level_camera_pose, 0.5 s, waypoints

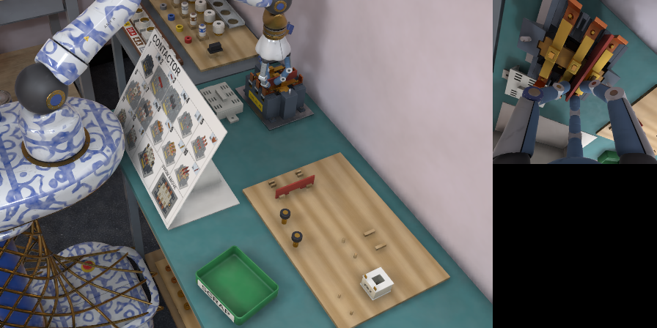R 112 1042 1302, 1 100 0, 50 -1 -87, 18, tips 0 -17 147, 15 9 147, -15 9 147. Base. Camera 2006, 3 73 68, 100 -4 0
R528761575501600500550499413018t500500500i500500500m500500500 B500500500

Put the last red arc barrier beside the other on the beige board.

R528761575501600500550499413007t500506500i495497500m504497500
